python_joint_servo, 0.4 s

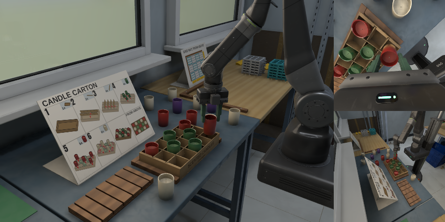R joints -15 29 115 -1 36 60, 406 23 122, 1 -1 -100, -70 -71 0, 49. Torso joints 482. Base. Camera -53 966 625, 53 -74 -41, -81 -58 1
arm.servo_j([-0.261, 0.498, 2.000, -0.013, 0.637, 1.048])
arm.gripper.move(0.049)
torso.move(0.482)
base.move(0.000, 0.000, 0.000)

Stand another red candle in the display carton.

arm.servo_j([-0.256, 0.605, 2.023, -0.002, 0.501, 1.032])
arm.gripper.move(0.040)
